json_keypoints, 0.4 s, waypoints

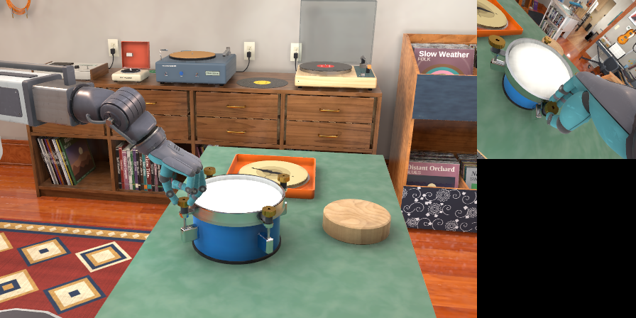R 584 -371 140, 0 1 -100, 98 -21 0, 18, tips 15 27 122, 24 62 123, 5 60 122, -9 31 75, -17 31 67. Base. Camera 449 -1343 592, 24 91 -35, 97 -25 0
{"arm": {"points": [583.5, -372.1, 260.3, 565.0, -367.5, 140.2, 602.6, -375.5, 140.3], "thumb": [15.1, 27.4, 121.7], "index": [24.3, 62.2, 122.8], "middle": [5.5, 59.5, 121.8], "ring": [-8.8, 30.6, 75.2], "little": [-17.3, 30.9, 66.7]}, "base": [0.0, 0.0, 0.000]}

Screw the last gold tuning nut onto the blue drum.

{"arm": {"points": [585.0, -372.4, 260.5, 573.1, -368.0, 140.6, 595.6, -374.8, 140.4], "thumb": [17.6, 50.6, 112.8], "index": [21.5, 48.9, 119.3], "middle": [5.7, 50.0, 117.7], "ring": [-8.7, 28.9, 69.0], "little": [-16.0, 30.3, 59.9]}, "base": [0.0, -0.2, 0.000]}
